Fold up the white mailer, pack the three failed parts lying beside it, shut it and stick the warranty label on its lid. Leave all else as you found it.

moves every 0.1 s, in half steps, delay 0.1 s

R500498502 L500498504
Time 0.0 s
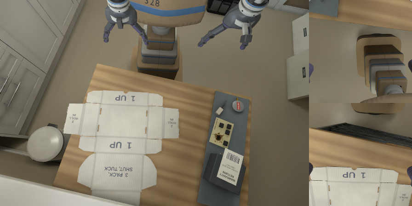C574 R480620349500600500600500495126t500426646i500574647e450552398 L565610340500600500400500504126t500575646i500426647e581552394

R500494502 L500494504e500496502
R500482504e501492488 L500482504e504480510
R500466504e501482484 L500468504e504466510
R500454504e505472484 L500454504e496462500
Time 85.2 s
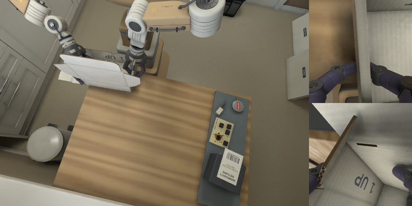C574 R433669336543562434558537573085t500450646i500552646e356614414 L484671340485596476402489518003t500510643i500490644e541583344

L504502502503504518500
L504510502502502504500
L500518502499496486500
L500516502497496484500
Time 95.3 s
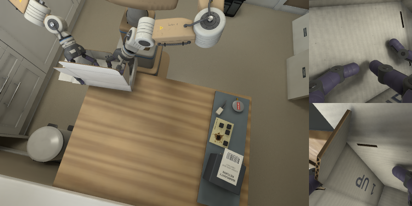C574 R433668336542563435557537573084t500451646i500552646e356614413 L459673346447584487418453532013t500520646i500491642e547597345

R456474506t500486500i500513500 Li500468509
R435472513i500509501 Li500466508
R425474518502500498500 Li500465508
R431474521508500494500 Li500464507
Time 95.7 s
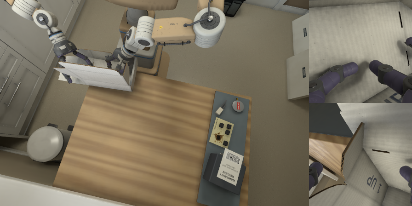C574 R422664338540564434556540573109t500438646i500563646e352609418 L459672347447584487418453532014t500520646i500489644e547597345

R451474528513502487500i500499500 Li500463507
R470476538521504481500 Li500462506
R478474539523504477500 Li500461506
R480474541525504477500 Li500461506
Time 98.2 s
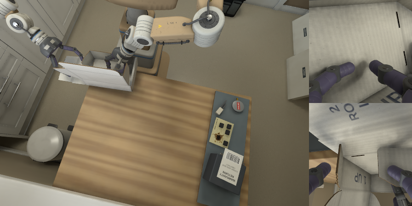C574 R416665347565567464549500587075t500452646i500544647e349602420 L458672347447584487418453532019t500520646i500485644e547596345

R536498504500462502500i500511500
R548498504500468502500i500508499
R558498499500476500500 Li500455503
R564498495500488500500
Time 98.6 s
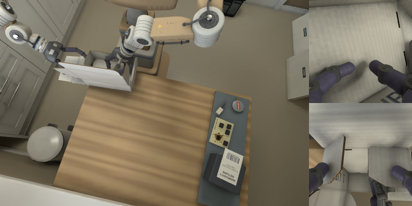C574 R424665347572567483522500598087t500448646i500552647e354601409 L458672347447584487418453532019t500520646i500484644e547596344

R570498493
R572498492 Li500455504
R556498495i500501500
R528498499
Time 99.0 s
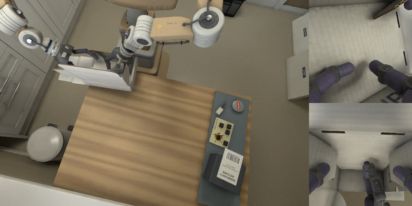C574 R437665346573567488516500599087t500449646i500553646e360603401 L458672347447584487418453532019t500520646i500484644e547597345

Rt500499500i500500501
Ri500501500
Rt500498500i500500499 Li500456504
R488498505i500501500
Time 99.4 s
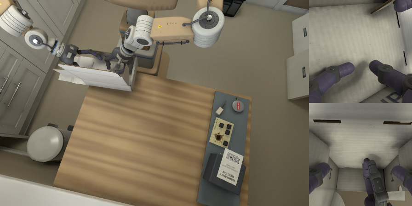C574 R440665346573567487517500599086t500449646i500552647e361604400 L458672347447584487418453532019t500520646i500484644e547597344

R452498510t500497500
R423498518t500497500i500503500
R411496520498500500500t500497500
R411496524494498498500
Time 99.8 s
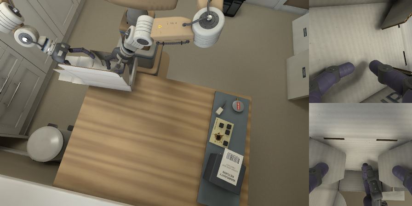C574 R429665348573567487517500599089t500447646i500553647e357602405 L458672347447584487418453532019t500520646i500484644e547597345

R415496532486496499500 Li500457505
R422498538480494497500
R420496542474492497500
R420496542472490497500
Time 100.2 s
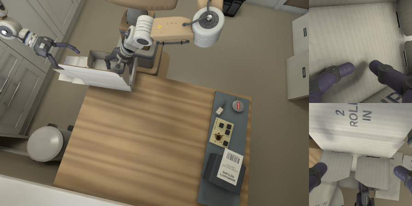C574 R410664355575564482514512598092t500446646i500554646e349599418 L458672347447584487418453532019t500520646i500484644e547597345

R422496544472490495500
R424498544472492495500 Li500458505
R422496544472492495500
R434496537476492497500
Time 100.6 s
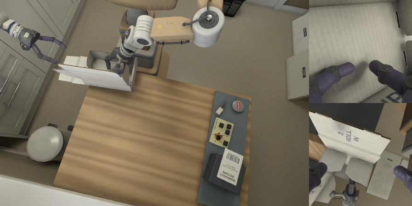C574 R392664364578556473509533594092t500446646i500554646e344596432 L458672347447584487418453532019t500520646i500484644e547597345

R465498520488496499500
hold
R504498500
hold
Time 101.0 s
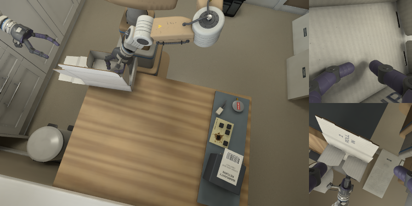C574 R386663367580553471507540591092t500446646i500554646e343595437 L458672347447584487418453532019t500520646i500484644e547597344

R502510504t500511500i500490500 Li500458505
R501542514t500514500i500488500
R501568520i500488500 Li500459505
R505576518i500488500
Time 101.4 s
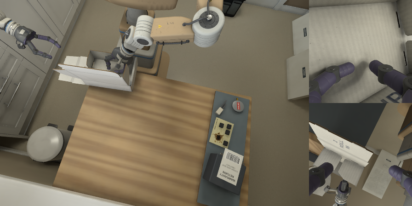C574 R385670369580553471507540591072t500456646i500545646e343597437 L458672347447584487418453532019t500520646i500484644e547597345

R508570510i500488500
R516562501t500502500i500488500
R526546495t500510500i500494500
R542520490t500512500i500495500e506512490
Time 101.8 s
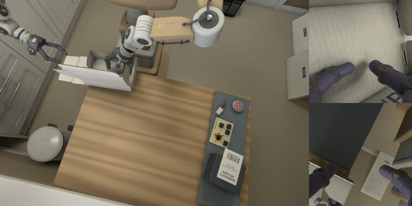C574 R388685371580553471506540591055t500460646i500532647e346604433 L458672347447584487418453532019t500520646i500484644e547597344

R547492488498500502500t500502499i500496499
R539466488496498502500t500506498i500484497 Li500460505
R523450489490494504500t500503500i500498500
R511446489482488509500t500510498i500492498
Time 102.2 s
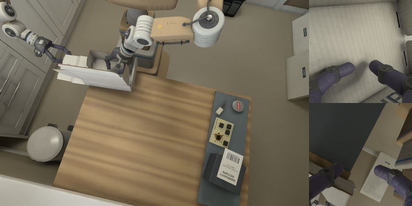C574 R396682368580553471505542591037t500470645i500523645e346605432 L458672347447584487418453532019t500520646i500484644e547597345

R505448488479482511500t500501501i500506502
R503454486475480511500
R505460484473478511500t500496502
R509462484473478513500t500497501
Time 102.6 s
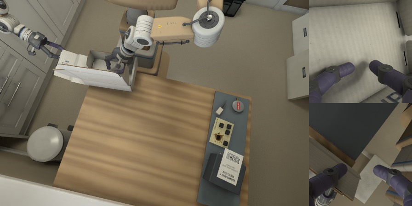C574 R397672365579555472490557582036t500473646i500526647e344600433 L458672347447584487418453532019t500520646i500484644e547597345

R513462481473478513500t500497501i500501500
R517462481473478513500t500498500 Li500461506
R521464481473478511500t500498500
R521466481473480511500
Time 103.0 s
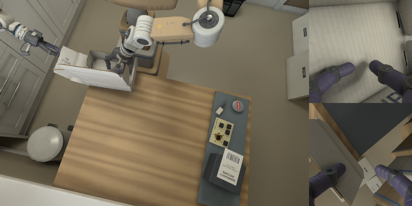C574 R399665361578557473471570565040t500471646i500528647e344596431 L458672347447584487418453532019t500520646i500484644e547597345

R523468481473478513500
R525470483473478513500
R527472485473480513500
R529474485473480513500
